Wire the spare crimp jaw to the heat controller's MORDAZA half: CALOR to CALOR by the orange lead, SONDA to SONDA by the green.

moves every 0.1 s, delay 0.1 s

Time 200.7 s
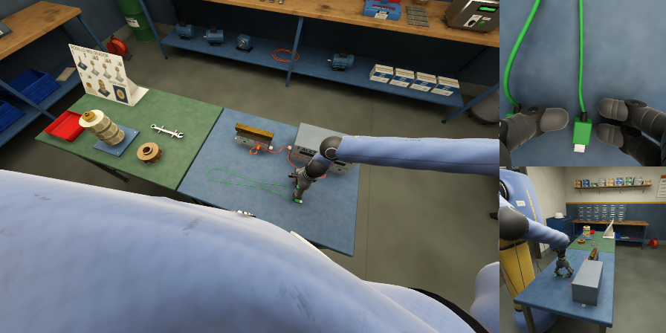C563 R563713326491599503520499598029t500474659i515525660m485525660e664580292

Rt500503500i500495500m500495500
R499499500t500503500i500495500m500495500
Rt500503500i500495500m500495500
Rt500503500i500495500m500495500
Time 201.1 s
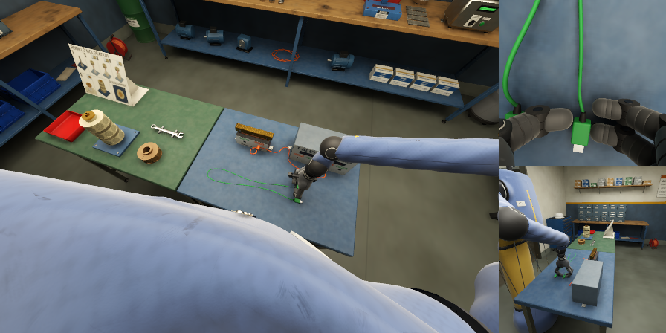C563 R563713326491599503520499598019t500478659i515519660m485519660e664580292

Rt500499500i500495500m500499500
Ri500495500m500501500
Ri500495500
Ri500495500
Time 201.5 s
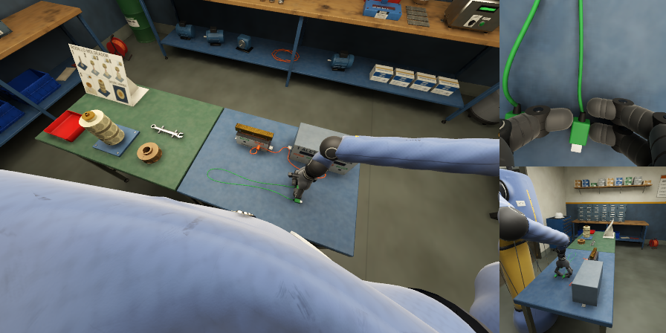C563 R563713326491599503520499598016t500477659i515513660m485518660e664580292

Ri500495500
Rt500504499i500499499m500498499
Rt500508497i500497498m500494498
Rt500507500i500498500m500495500
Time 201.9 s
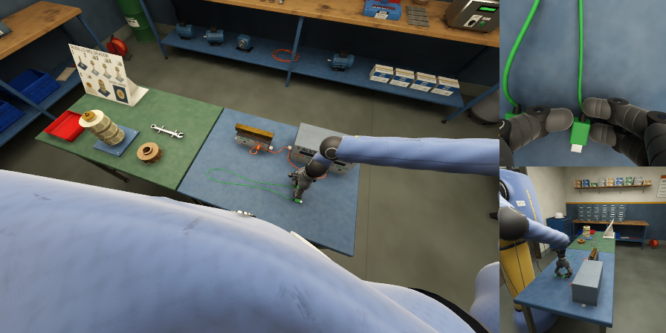C563 R563713326491599503520499598012t500479659i515509659m485518660e664580292

Rt500503499i500498500m500498499
Rt500507497i500494498m500494497
Rt500511494i500490495m500490495
Rt500511494
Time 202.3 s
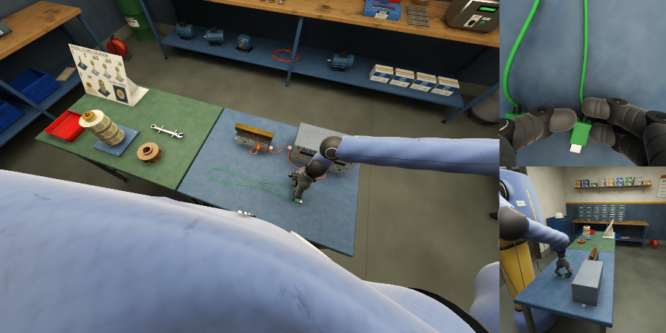C563 R563713326491599503520499598008t500482658i515507660m485517661e664580292

Rm500489495
Rt500510495
hold
Ri500493496
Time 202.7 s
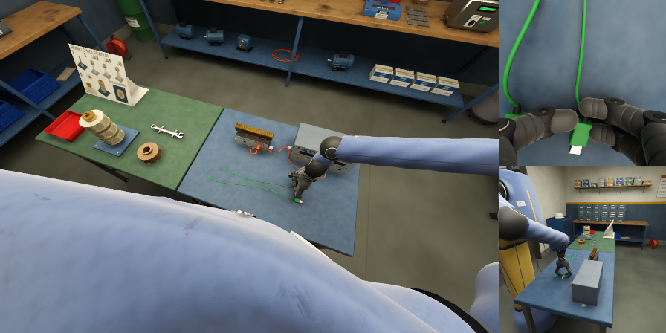C563 R563713326491599503520499598005t500484657i515505659m485518661e664580292

hold
hold
hold
hold
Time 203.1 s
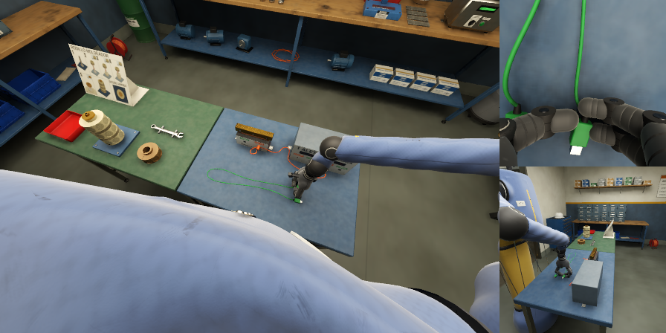C563 R563713326491600503520499598005t500484657i515504659m485518661e664580292

hold
hold
hold
R499492500e503493499
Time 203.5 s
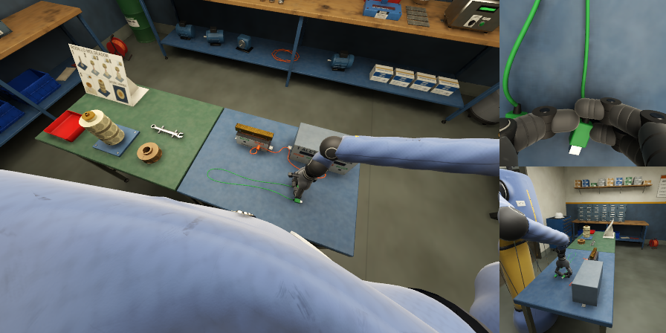C563 R563713326491600503520499598002t500485657i515500656m485518661e664580292

R499484500e505488499
R498475500t500509495m500487494e506484499
R497468499e506480500
R496459501500496500500e505471503
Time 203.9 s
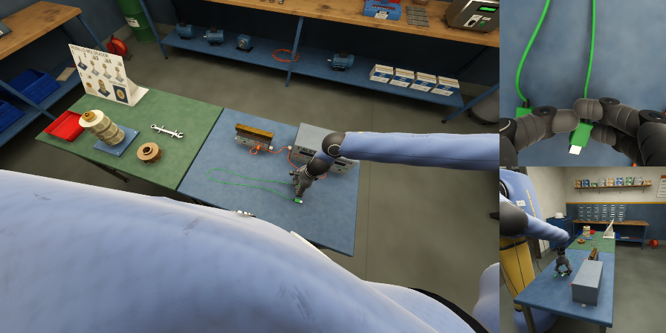C563 R563705326490599504520498598002t500485657i515499656m485518661e665576292

R492453502500491500500e503467506
R485448507501486501500e498465510
R477447510502482501500e492464516
R468451513503479500500e484465525
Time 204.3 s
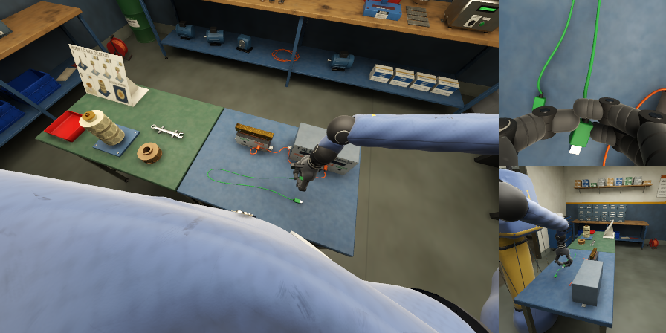C563 R559685328489599504505496600002t500485657i515499656m485518661e665562295

R460457517503476500500e476471531
R453467520503474500500e470478535
R449476522503473501500e465484537
R447484523503473501500e462491535
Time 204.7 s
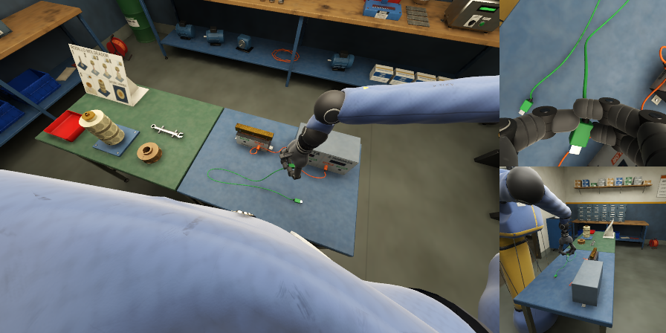C563 R542669335487599505469491595002t500485657i515499656m485518661e655550309

R445490523504472501500e459495535
R444495523504471501500e458499533
R444498524504471501500e456500531
R444503524504472501500e456502529
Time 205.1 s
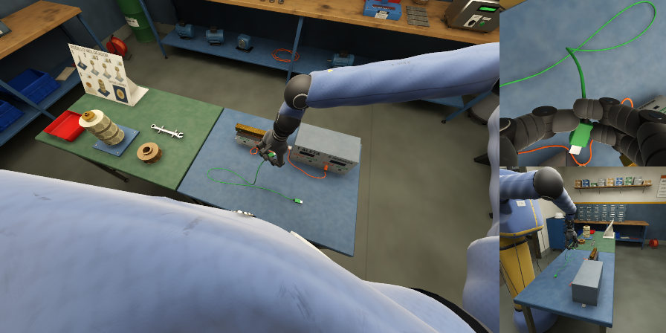C563 R519666345484599503433487573002t500485657i515499656m485518661e636546325

R445506524505473502500e454504526
R446510525504474502500
R449516525504476501500
R456527524504479501500e458518517
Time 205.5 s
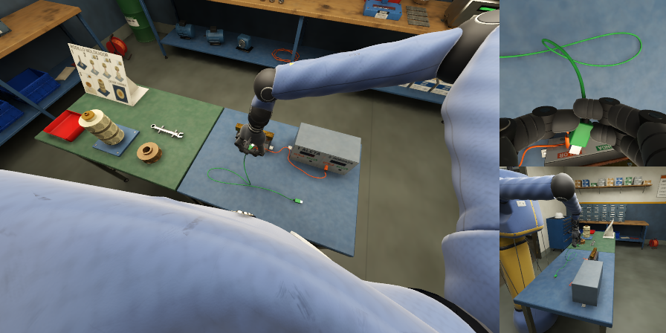C563 R496669356482598501410483541002t500485657i515499656m485518661e615547337

R464537523504481501500e463522513
R480546519503485501500e475528507
R494551515502490501500e487530502
R504548514502495501500
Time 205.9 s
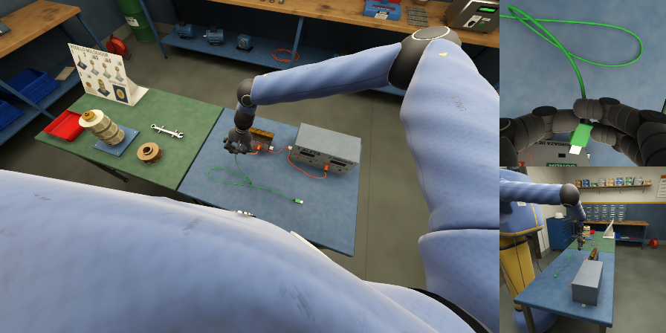C563 R484686365481598500403481515001t500485657i515499656m485518661e598556343

R508540516
R510530519
R509521520
R508511519
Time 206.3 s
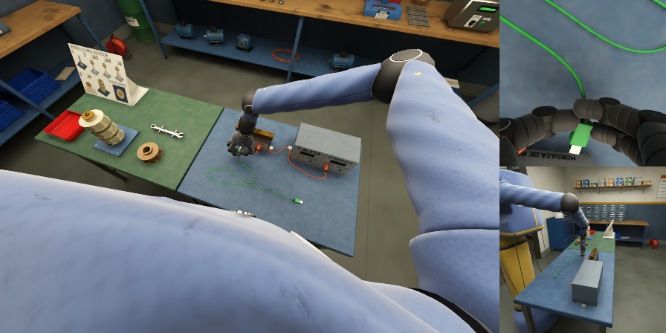C563 R487702373480598500403480512001t500485657i515499656m485518661e595566342

R506505515
R503501509e500498500
hold
hold
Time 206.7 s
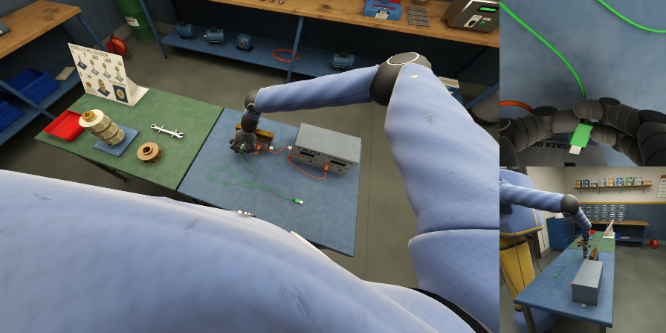C563 R489704378480598500403480512001t500485657i515499656m485518661e595568342

hold
R500499501
R501499502502498499500
R501499503503497498500
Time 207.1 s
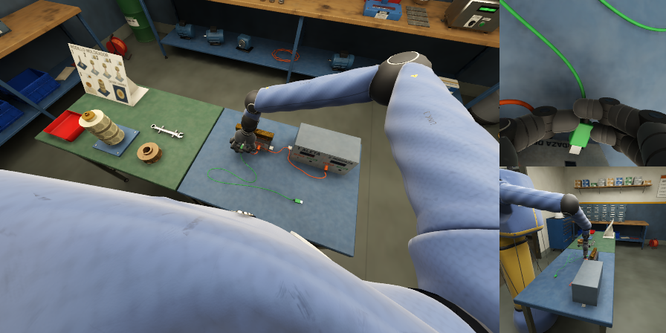C563 R489704379480598501403480512001t500485657i515499656m485518661e595568342

R501499503503497498500
R501500504502497499500
R502500504502497499500
R502499504
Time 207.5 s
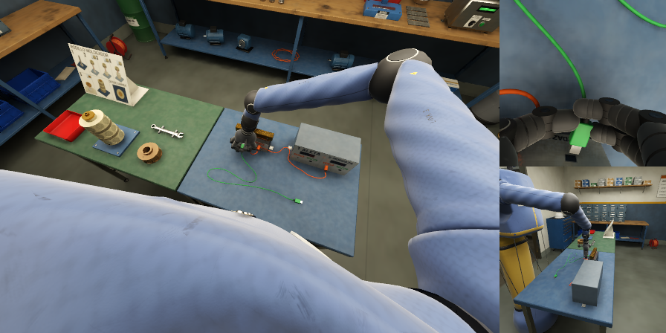C563 R490705381482598504402482507001t500485657i515499656m485518661e594566343

R502499504
R501499504
R501499504
R500499503
